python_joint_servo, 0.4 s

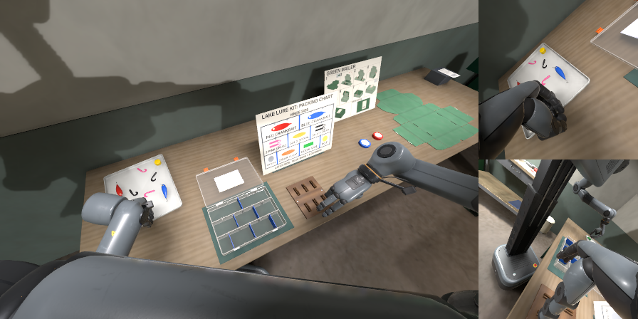R joints 33 83 -66 92 -53 73 59, 377 -299 155, -5 5 -100, -50 86 7, 96, tips 17 -13 122, 29 102 125, 6 107 125, -13 40 66. L joints -40 18 0 135 9 -80 33, 273 353 94, -30 -17 -94, -82 -47 34, 14, tips 16 -32 124, 25 -62 125, 6 -62 124, -13 -42 57. Torso joints 804. Base. Head 6 54. Camera 123 8 729, 58 6 -81, 10 -99 0
right.servo_j([0.579, 1.456, -1.147, 1.609, -0.932, 1.281, 1.030])
right.gripper.move(0.096)
right.move_thumb(0.017, -0.013, 0.122)
right.move_index(0.029, 0.102, 0.125)
right.move_middle(0.006, 0.107, 0.125)
right.move_ring(-0.013, 0.040, 0.066)
left.servo_j([-0.699, 0.320, -0.009, 2.361, 0.152, -1.404, 0.572])
left.gripper.move(0.014)
left.move_thumb(0.016, -0.032, 0.124)
left.move_index(0.025, -0.062, 0.125)
left.move_middle(0.006, -0.062, 0.124)
left.move_ring(-0.013, -0.042, 0.057)
torso.move(0.804)
base.move(0.000, 0.000, 0.000)
head.move(0.105, 0.946)

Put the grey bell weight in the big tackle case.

right.servo_j([0.580, 1.456, -1.148, 1.610, -0.936, 1.281, 1.033])
right.move_index(0.030, 0.106, 0.123)
left.servo_j([-0.766, 0.242, -0.367, 2.426, -0.210, -1.406, 0.754])
left.gripper.move(0.000)
left.move_thumb(0.018, -0.041, 0.121)
left.move_index(0.025, -0.057, 0.124)
left.move_middle(0.006, -0.058, 0.123)
left.move_ring(-0.013, -0.041, 0.057)
base.move(0.000, 0.000, 0.001)
